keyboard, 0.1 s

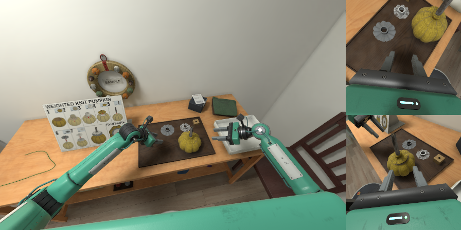R 230 593 409, -81 51 30, 35 1 94, 48. L -84 633 408, 50 78 38, 61 -1 -79, 45. Base. Camera 762, 0 73 68, 100 0 0

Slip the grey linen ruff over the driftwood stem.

R> d20 r3 s2 q1 j1 L> d5 f8 w15 k2 j3
